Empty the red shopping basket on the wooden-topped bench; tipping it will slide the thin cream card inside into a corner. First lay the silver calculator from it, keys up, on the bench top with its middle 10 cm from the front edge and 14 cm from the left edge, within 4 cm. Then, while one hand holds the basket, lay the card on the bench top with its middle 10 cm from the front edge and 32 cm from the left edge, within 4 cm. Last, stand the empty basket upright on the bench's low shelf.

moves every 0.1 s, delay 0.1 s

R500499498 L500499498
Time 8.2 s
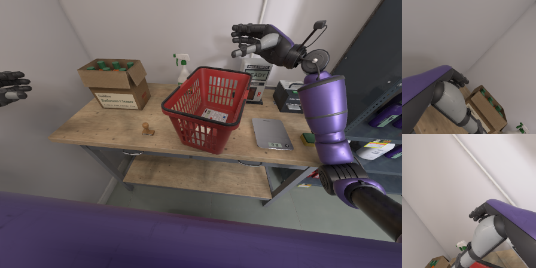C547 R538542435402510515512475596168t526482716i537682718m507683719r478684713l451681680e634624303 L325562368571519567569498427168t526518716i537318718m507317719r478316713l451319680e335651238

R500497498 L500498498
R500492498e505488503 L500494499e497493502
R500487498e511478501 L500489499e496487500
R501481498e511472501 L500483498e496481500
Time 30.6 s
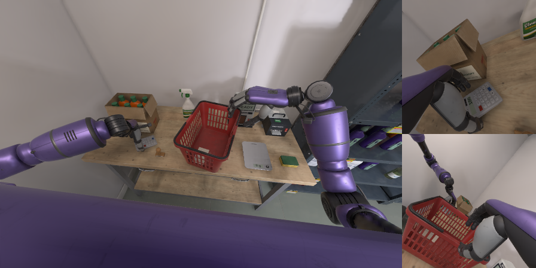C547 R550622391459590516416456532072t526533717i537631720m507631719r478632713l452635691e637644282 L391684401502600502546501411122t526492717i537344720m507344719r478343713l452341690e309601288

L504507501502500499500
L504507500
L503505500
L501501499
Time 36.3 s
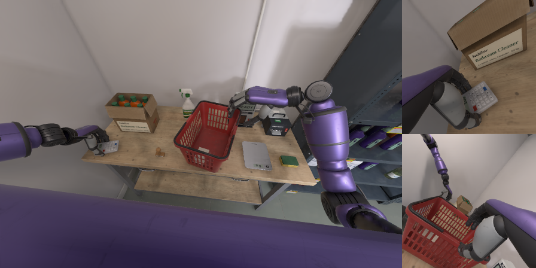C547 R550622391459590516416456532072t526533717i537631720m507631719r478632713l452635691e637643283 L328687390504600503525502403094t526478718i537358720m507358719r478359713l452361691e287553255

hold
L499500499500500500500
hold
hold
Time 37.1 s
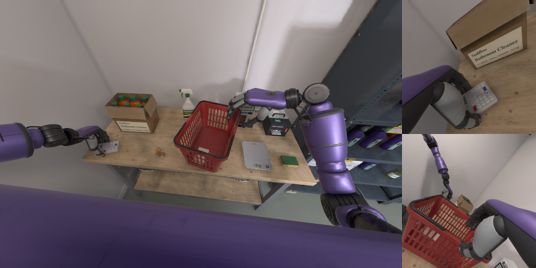C547 R549628391459590516416456532062t527538717i536626720m507627719r478628713l452632691e636646279 L328687391503600503526502403096t526479718i537357720m507358719r478359713l452361691e287554255

R496536500i500494500m500495500r500495500l500496500 Lt500503500i500497500m500497500r500496500l500496500
R496536500t500503500i500494500m500495500r500495500l500496500 Lt500504500i500496500m500496500r500495500l500495500
R497530500t499503500i500494500m500495500r500495500l500496500e489508496 Lt500513500i500488500m500489500r500488500l500485499
R498524500t499503500i500494500m500495500r500495500l500495500e489506499 L499498498t500519500i500488500m500487500r500486500l500483498
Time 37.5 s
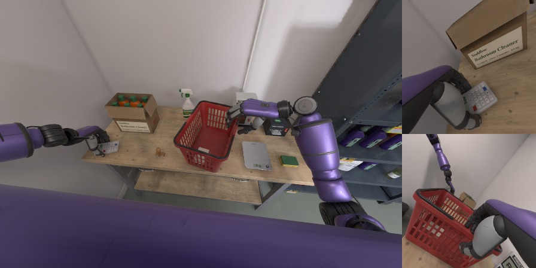C547 R548644392459590516416456532051t527542718i536619720m507621719r478622713l452627691e634652273 L328687390503600503526502403103t526481718i537353720m507353719r478354713l452355691e287554255

R498518499t500504500i500494500m500495500r500495500l500495500 L499488498t500518500
R498513498t500504500i500494500m500495500r500495500l500495500 L501476497502500501500t501506500l500495499
R499506498t500504500i500494500m500495500r500495500l500495500 L506468493505501502500t501497500
Rt500504500i500494500m500495500r500495500l500495500 L512469487509501502500t500495500
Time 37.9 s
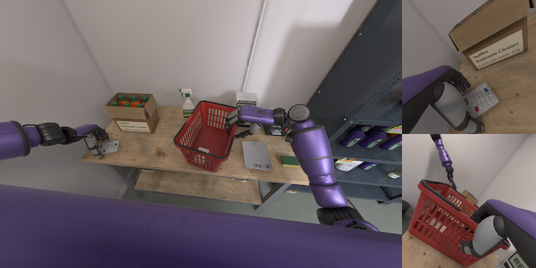C547 R547652392459590516416456532040t526546718i536611720m507614719r478615713l452621691e633654270 L329680390503600505526504403131t526499718i537342720m507342719r478341713l452338689e287547252

Rt500504500i500494500m500495500r500495500l500495500 L514480483511501503500t500496500
Rt500505500i500494500m500495500r500495500l500495500 L516492482511502503500
Rt500505500i500494500m500495500r500495500l500495500 L516499483511503502500
Rt500505500i500494500m500495500r500495500l500495500 L516499483511503502500
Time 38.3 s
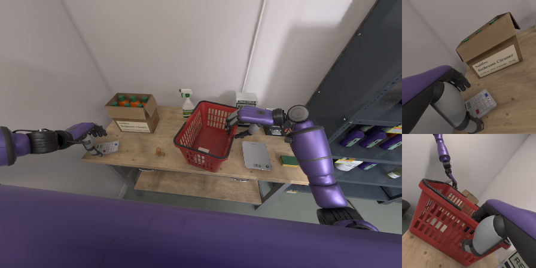C547 R547652392459590516416456532027t527552718i536603720m507608719r478608713l452614691e633654270 L335672385498597524523524406127t526495718i537342720m507341719r478341713l452340690e286539248

Rt500505500i500493500m500495500r500495500l500495500 L516498481510502503500
Rt500505500i500493499m500495500r500495500l500495500 L518499479511502503500
Rt500505500i500493499m500495500r500495500l500495500 L520499478513502503500
Rt500505500i500498499m500495500r500495500l500495500 L521500479514503503500
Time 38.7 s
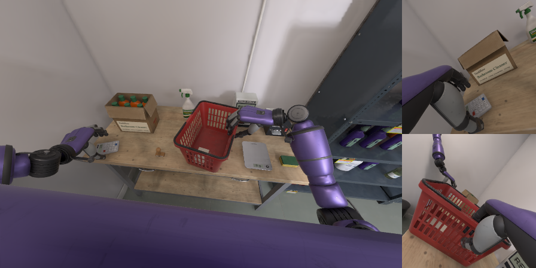C547 R547652392459590516416456532016t527557718i536596720m507602719r478603713l452609691e632653270 L342669380495591542519542411127t526494718i537342720m507341719r478341713l452340690e286540247

Rt499505500m500495500r500495500l500495500 L521500479514503503500
Rt499505500m500495500r500495500l500495500 L521500480513502503500
R501499499t500505500m500495500r500495500l500500499 L520500481513502503500
Rt500505500i500501500m500496500r500495500l500501500 L517501484511502503500
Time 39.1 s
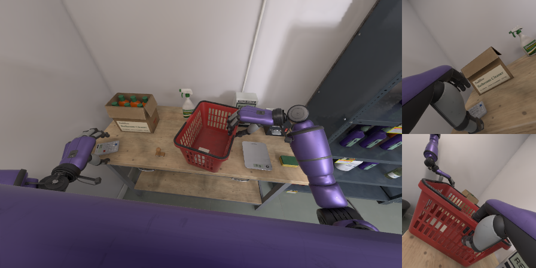C547 R547652392459590516416456532004t526564718i537595719m507595719r478596713l452602691e633653270 L353666371492575566512566426127t526494718i537342720m507341719r478341713l452340690e286553251

Rt500505500i500501500m500499500r500500499 L513501487508502502500
Rt501508497i500497499m500498498r500498499 L508500493504501501500
Rt502518493i499491497m500495497r500496498l500498500 L503501497
Rt503527490i499486495m500492496l500498499
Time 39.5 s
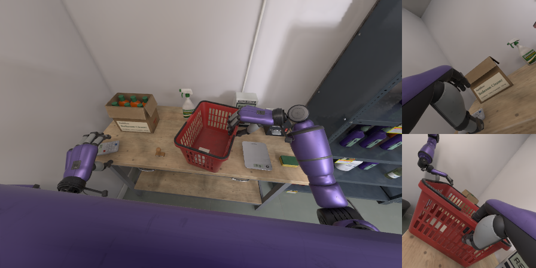C547 R547652392459590516416456532000t526567718i537594719m507594719r478595713l452604691e633653270 L358665368491566575508576435127t526494718i537342720m507341719r478341713l452340690e287560252

Rl500498499
Rr501495498
Rm501492497
hold
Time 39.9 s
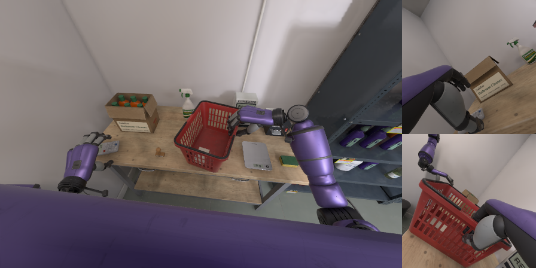C547 R547652392459590516416456532000t526568717i536593718m507593719r478594713l452602691e633653270 L358665368491567574508575434127t526494718i537342720m507341719r478341713l452340690e287559252

hold
hold
R500498499
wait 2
Li499504502m500487500r500489499l501493497
Li501487498r499488499l501496498
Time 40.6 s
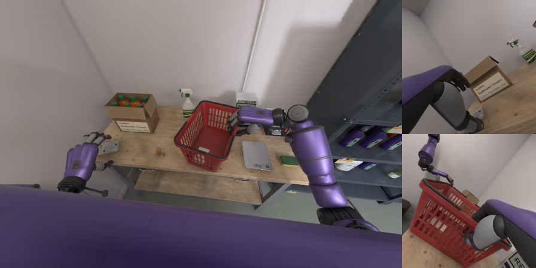C547 R547652392459590516416456532000t526568717i536593718m507592719r478594713l452602690e633653270 L358665368491567574508574434128t526494718i537342720m507338720r478338713l453339689e287559252

Li502488498m501487499r498488499l498496499
Li503487498m501487499r498488498l496496499
Li502488498m500487499r499488498l497496499
Li501488497m500487498r499488497l498496498
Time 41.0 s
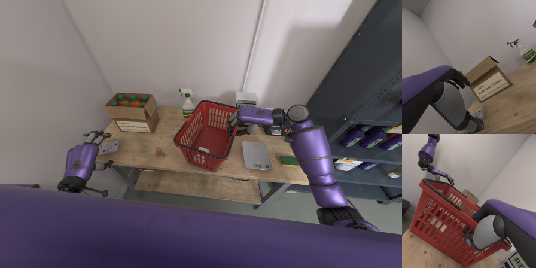C547 R547652392459590516416456532000t526568717i536593719m508592719r478594713l452602690e633653270 L358665368491567574508574434144t526494718i539328718m508321719r476322711l450335688e287559252

Li501488497m500487498r499488497l499496498
Li501488496m500487497r499488496
Li501488496m500487497r499488496l498494497
Li501488495m500487496r499488496l498494497
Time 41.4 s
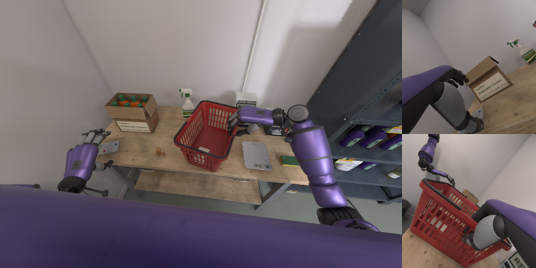C547 R547652392459590516416456532000t527568717i536593719m508592719r478594713l452601690e633653270 L358665368491567574508574434162t526494718i540310713m507302715r475305706l449330685e287559252

Li501488495m500487496r499488495l498493497
Li501488495m500488496r499488495l498492496
R500496499 Li501488495m500489496r499488494
R500485498501500503500 Li501489494m500491497r499488494l499496498
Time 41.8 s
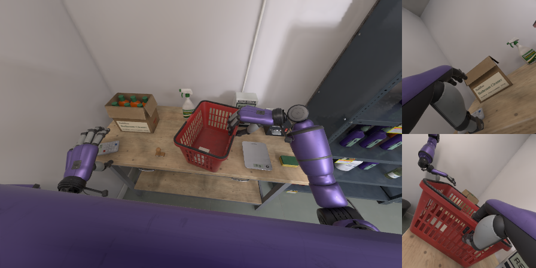C547 R547651392459590516416456532000t527568717i536593719m508592719r478594713l452601690e633653270 L358665368491567574508574434168t526494718i542293706m507285710r474288699l447323682e287559252

R498473497503500504500 Li501489494m500493498r499489494l499496498
R492464495508500503500 Li501489493m500495499r499492496l499496498
R483460494513498501500 Li501489493m500496499r500494497l499496498
R478460493516497499500t502527490 Li501490493m500496499r500495498
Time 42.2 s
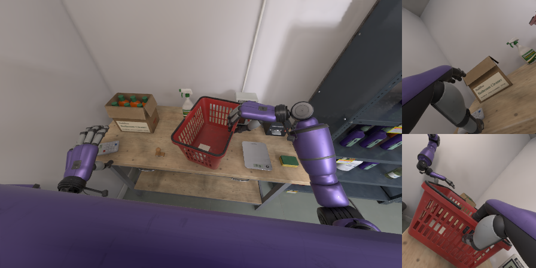C547 R543639392458587525416452526000t526567717i536593719m508592719r478593712l452601690e632653272 L357665368491567574508574434168t526495718i543279698m507277708r473276693l445317679e286559252

R476466494517496498500e486499511 Li501490493m500496499r500496498l499496498
R477471494517495498500 Li501492494m500496499r499496498
R480474494516495498500 Li500495496m500496499r499496498l499496498
R491478492517496499500 Li500496496m500496499r500496498l499496497
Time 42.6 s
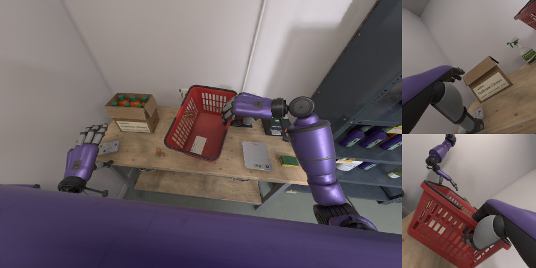C547 R534626391464582545411456509000t526567717i536593719m508592719r478594713l452602691e630652275 L358665368491567574508574434168t526494718i544268690m507272707r472271690l444313677e287559252

R501483489517496499500 L502499498i500496496m500496499r500496498l499496497
R508486488517496499500 L512501495500502500500i500496496m500496499r500496498
R511488489517496499500e504508482 L522503491500504500500m500496498r500496498l499496498
R510490490516497499500 L529505488500505500500m500496498r500496498l499496498
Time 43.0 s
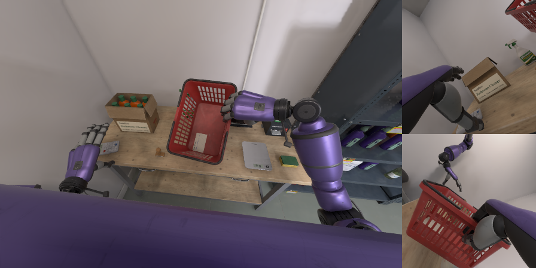C547 R536619388468570564407463494000t526567717i536592718m508592719r478594713l452603691e634654268 L363666366493567574506574433168t526495718i544263685m507266705r472265687l444312676e287562252

R509493491516498498500 L533505488500506500500i500499499m500496498r500496497l499496497
R508497496516501498500 L534506488500506500500l499497497
R506501500515505498500 L535506488500507500500l499496497
R504505502515507497500 L535506487499507499500l499496497e505520509
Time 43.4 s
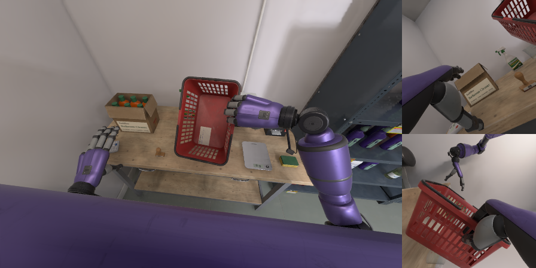C547 R540618388474555580405473488000t526567717i536592718m508592719r478595713l451604691e636658257 L378669361499567575499575433168t527494718i544262684m507263703r472261685l444311675e288570254

R502505502515508497500 L534506488499507499500
R501507502515509498500e477519470 L535506488500507499500l499496497
R499510504515510499500e470521467 L535507487499507499500l499496497
R496513505514510500500e465520465 L535506488499507499500
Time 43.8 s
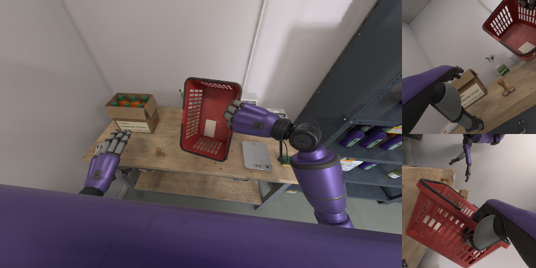C547 R542620392490537592402482497000t526567717i536591718m508592720r478595714l451604691e628665243 L394671357506567574494574434168t526494718i544262684m507263703r472261684l443308673e290579256

R494513505514511500500t501526490i499491497m500493496l501497499 L534506488499507499500l499497497
R494513505515511500500 L535506488499507499500
R494512504515511501500e470511468 L535506487499508499500
R494508502516511501500e478507473 L535506487499508499500l499496497
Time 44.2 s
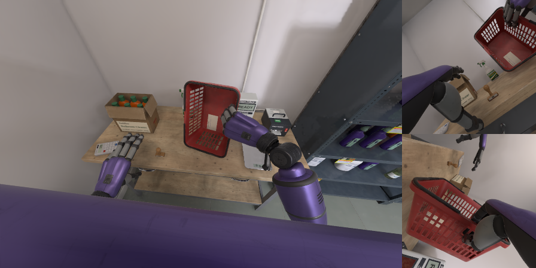C547 R542625396506520598402484509000t526566717i536589718m507593719r478597714l451605691e614672230 L409674353512567573488574434168t527494718i544262684m507263703r472261684l444310674e293586258

R493505498516509501500i500495498e481505477 L535506488500507499500l499496498
R492500488515504501500e495502480 L535506488500507499500
R492496480513500500500 L534506487499507499500l499497497
R495495481509499500500t503528490i500497499r502490496l501498500 L535505487499508499500l499497497
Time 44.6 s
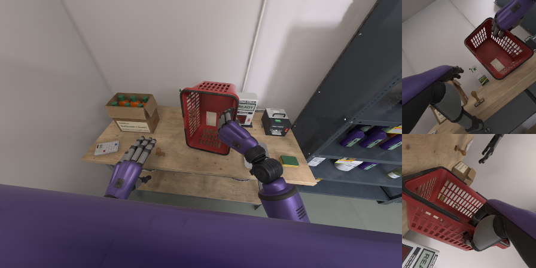C547 R541625394518498598403484517000t525566718i536588717m507593720r478599715l452604691e604674214 L425677348518567572482574435168t526494718i544262684m507263703r472261684l443307672e297596259

R497495488505498501500 L535505488499507499500l498496496e511518512
R499491501500499503500 L534506489499507499500l498493494e513519513
R501484510496499504500 L534507489499507499500l497492493e512519512
R502477511495499504500 L530506489499507499500l498492493
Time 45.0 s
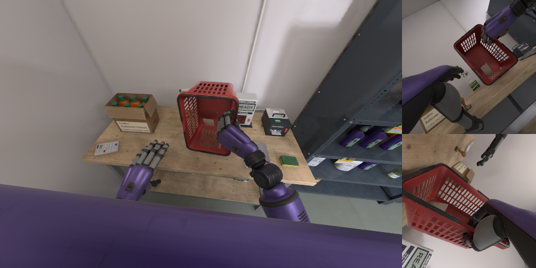C547 R540622392516496599402485515000t525566717i536588717m507594720r478599715l452604691e606674213 L442680342526568569475573437168t526494718i544262684m507263703r472261684l440299665e302608263

R502473509496500505500 L525504491499506499500l497492493
R501471506497500505500e491500535 L514501494l498494494
R500472505498500504500e500498535 Ll499497497
R500480502i500498499r501489495l499497499e504498524 L500499498500501499500
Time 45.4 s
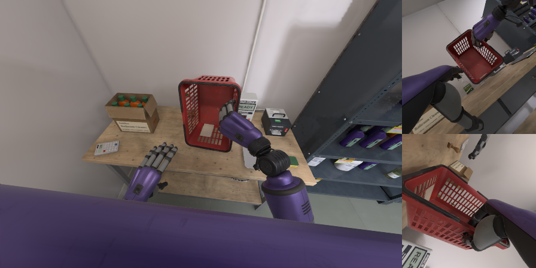C547 R541612396516504599403484517000t525566718i536588717m507594720r478599715l452604691e603674226 L450681340529568567472573438168t526494718i544262684m507263703r472261684l437291657e305612264

R500492500503501504500e503499511
Re503500504 L499500498
hold
hold
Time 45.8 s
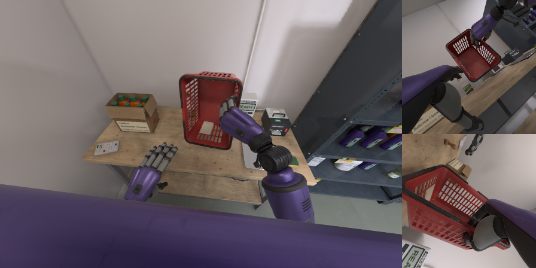C547 R541610397517504598403483517000t525566717i537588717m507594719r478598714l452603691e603674227 L450681340530568567472573438168t527494718i544262684m507263703r472261684l437291657e305611264

R499498498502499503500
R499498498502499504500 L506499500499500500500
L517499502498499500500
L529498505497498501500
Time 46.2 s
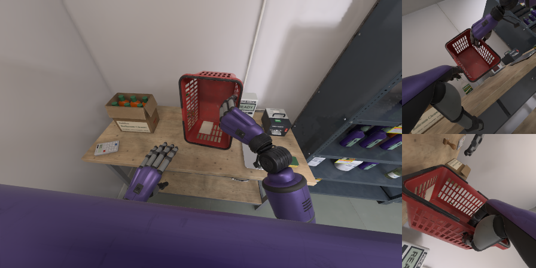C547 R541610397516503599403481517000t525566717i537588717m507594719r478598714l452603691e604674227 L453681341530569566473572437168t526494718i544262684m507263703r472261684l437291657e307614265

L539497508496497501500e532535522
R500497498502500503500 L546497509495497501500e539539526
L549497509495497500500e544540527
L548494511495497501500e547538529
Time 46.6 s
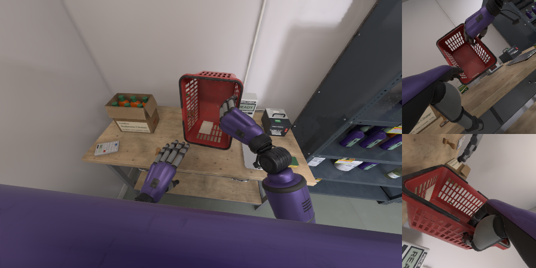C547 R541610397516503599403481517000t525566717i537588717m507594719r478598714l452603691e604674226 L471682345526575561475566429168t526494718i544262684m507263703r472261684l437291657e322631273

L545489518493497502500e550532534
Rt504528490i500499499r501489495 L543486524490496502500e552524541
L540482529489496503500e555516546
L537480532489496504500e556509548
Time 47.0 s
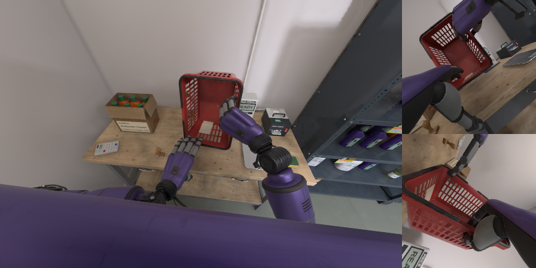C547 R541610397516503599403481517000t526566717i537589717m507594719r478598714l452603691e604674226 L490678355519585550478553418168t526494718i544262684m507263703r472261684l437291657e345643288

L535481534489496503500e555503548
L530485538491497502500e545496543
Ri499498500 L522491543494499502500e530490536
Rm500491496 L515494547496500501500e519486531
